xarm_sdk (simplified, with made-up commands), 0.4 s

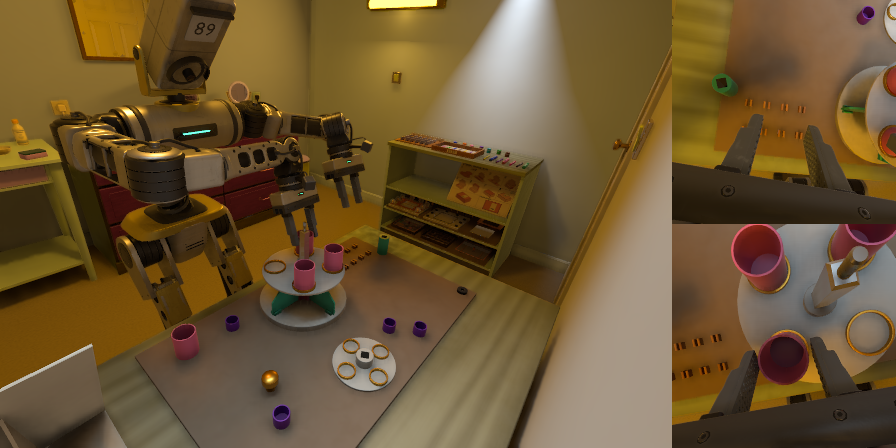R 415 68 150, 34 -2 -94, -7 -100 0, 52. L 428 249 192, 42 -7 -91, -15 -99 0, 42. Base. Camera 883 -454 547, -52 72 -46, 79 61 6
right.set_servo_cartesian([415.4, 67.9, 149.7, -180.0, -20.1, -3.8])
right.set_gripper_position(402)
left.set_servo_cartesian([427.8, 248.8, 192.3, 179.9, -24.9, -8.6])
left.set_gripper_position(324)
base.move(0.0, 0.0, 0.0)

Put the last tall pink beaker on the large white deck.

right.set_servo_cartesian([413.3, 67.0, 166.1, -179.9, -20.0, -3.8])
right.set_gripper_position(403)
left.set_servo_cartesian([427.8, 248.7, 192.4, 179.9, -24.9, -8.6])
